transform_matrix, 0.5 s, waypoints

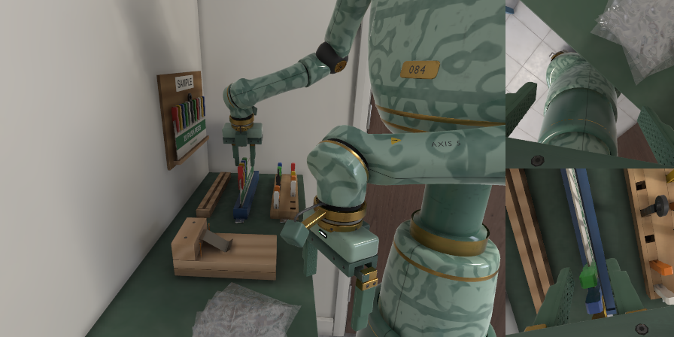R 220 -496 960, -12 -21 -97, -87 50 0, 36. L 284 26 915, 0 0 -100, 0 -100 0, 110. Base. Camera 535 325 1245, -36 -87 -33, -92 39 -2
right matrix: -0.481 -0.869 -0.122 0.220 -0.842 0.496 -0.215 -0.496 0.247 -0.001 -0.969 0.960; gripper: 0.036
left matrix: 1.000 0.000 0.000 0.284 0.000 -1.000 0.000 0.026 0.000 0.000 -1.000 0.915; gripper: 0.110
base: 0.000 0.000 0.000

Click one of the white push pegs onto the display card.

right matrix: -0.474 -0.872 -0.123 0.213 -0.845 0.490 -0.214 -0.479 0.247 0.002 -0.969 1.015
left matrix: 1.000 0.000 0.000 0.283 0.000 -1.000 0.000 0.026 0.000 0.000 -1.000 0.914
base: 0.000 0.000 0.001
